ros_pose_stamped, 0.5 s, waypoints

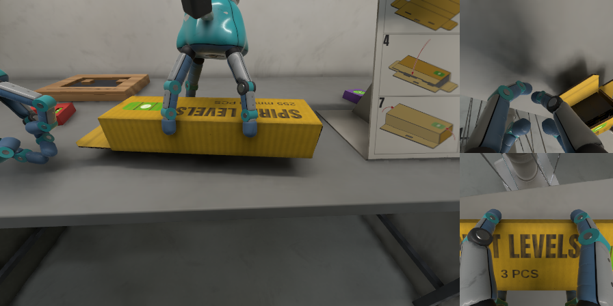R 382 -95 70, -24 11 -97, 92 35 -19, 122, tips 0 -66 125, 65 0 125, 0 69 124, -69 0 124. L 431 129 39, -12 -44 -89, 97 -25 0, 6, tips 0 0 123, 17 0 125, 0 -20 91, -19 0 91. Base. Head -21 36. Camera 160 -31 179, 75 -29 -60, -36 -93 0
right_pose: {position: {x: 0.3818, y: -0.0946, z: 0.0703}, orientation: {x: -0.571, y: -0.811, z: 0.024, w: 0.129}}
right_gripper: {position: 0.1217}
right_thumb: {thumb_x: 0.0000, thumb_y: -0.0660, thumb_z: 0.1249}
right_index: {index_x: 0.0652, index_y: 0.0000, index_z: 0.1254}
right_middle: {middle_x: 0.0000, middle_y: 0.0691, middle_z: 0.1243}
right_ring: {ring_x: -0.0688, ring_y: 0.0000, ring_z: 0.1245}
left_pose: {position: {x: 0.4315, y: 0.1286, z: 0.0391}, orientation: {x: 0.767, y: 0.597, z: -0.185, w: 0.142}}
left_gripper: {position: 0.0060}
left_thumb: {thumb_x: 0.0000, thumb_y: -0.0001, thumb_z: 0.1228}
left_index: {index_x: 0.0170, index_y: 0.0000, index_z: 0.1247}
left_middle: {middle_x: 0.0000, middle_y: -0.0195, middle_z: 0.0909}
left_ring: {ring_x: -0.0194, ring_y: 0.0000, ring_z: 0.0910}
base: {forward: 0.0000, left: 0.0000, turn_left: 0.000}
head: {pan: -0.368, tilt: 0.636}

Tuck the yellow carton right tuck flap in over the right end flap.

right_pose: {position: {x: 0.3829, y: -0.0945, z: 0.0722}, orientation: {x: -0.482, y: -0.867, z: 0.037, w: 0.123}}
right_gripper: {position: 0.1062}
right_thumb: {thumb_x: 0.0000, thumb_y: -0.0449, thumb_z: 0.1280}
right_index: {index_x: 0.0319, index_y: 0.0000, index_z: 0.1284}
right_middle: {middle_x: 0.0000, middle_y: 0.0321, middle_z: 0.1283}
right_ring: {ring_x: -0.0317, ring_y: 0.0000, ring_z: 0.1285}
left_pose: {position: {x: 0.4347, y: 0.1204, z: 0.0334}, orientation: {x: 0.767, y: 0.597, z: -0.184, w: 0.143}}
left_gripper: {position: 0.0063}
left_thumb: {thumb_x: 0.0000, thumb_y: 0.0001, thumb_z: 0.1230}
left_index: {index_x: 0.0169, index_y: 0.0000, index_z: 0.1247}
left_middle: {middle_x: 0.0000, middle_y: -0.0196, middle_z: 0.0914}
left_ring: {ring_x: -0.0198, ring_y: 0.0000, ring_z: 0.0908}
